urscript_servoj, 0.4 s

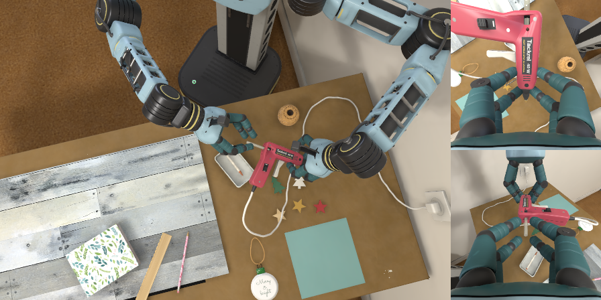R joints 63 -14 -56 66 84 -67 47, 412 285 286, -22 82 -53, 97 26 0, 12, tips 19 -14 131, 19 14 131, -19 14 131, -19 -14 131. L joints 78 101 -72 109 -68 86 -157, 377 422 243, 10 -33 -94, -97 -25 -1, 26, tips 19 23 130, 19 -19 131, -19 -12 130, -19 14 130. Torso joints 664. Camera 572 329 1085, -14 -9 -99, -52 85 0
servoj([1.1030, -0.2431, -0.9697, 1.1598, 1.4726, -1.1643, 0.8283]) # right
rq_move(228) # right
set_thumb([0.019, -0.014, 0.131]) # right
set_index([0.019, 0.014, 0.131]) # right
set_middle([-0.019, 0.014, 0.131]) # right
set_ring([-0.019, -0.014, 0.131]) # right
servoj([1.3543, 1.7558, -1.2638, 1.8963, -1.1829, 1.4937, -2.7376]) # left
rq_move(196) # left
set_thumb([0.019, 0.023, 0.130]) # left
set_index([0.019, -0.019, 0.131]) # left
set_middle([-0.019, -0.012, 0.130]) # left
set_ring([-0.019, 0.014, 0.130]) # left
set_torso([0.664])

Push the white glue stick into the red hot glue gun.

servoj([1.0993, -0.2174, -0.9595, 1.1881, 1.4807, -1.1820, 0.8316]) # right
rq_move(227) # right
set_index([0.019, 0.015, 0.132]) # right
servoj([1.3549, 1.7585, -1.2642, 1.8963, -1.1804, 1.4918, -2.7410]) # left
rq_move(230) # left
set_thumb([0.018, 0.003, 0.122]) # left
set_index([0.019, 0.016, 0.109]) # left
set_middle([-0.019, 0.009, 0.119]) # left
set_ring([-0.019, -0.010, 0.119]) # left
